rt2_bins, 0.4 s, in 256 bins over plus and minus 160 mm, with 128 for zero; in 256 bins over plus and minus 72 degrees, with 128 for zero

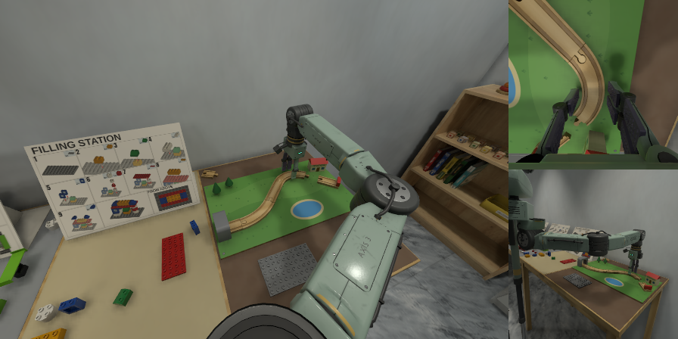R 843 -48 42, 0 0 -100, 87 49 0, 48. Base. Camera 240 13 554, 75 11 -65, 15 -99 0

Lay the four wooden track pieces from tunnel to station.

0 116 167 169 128 128 84 146 128 128 128
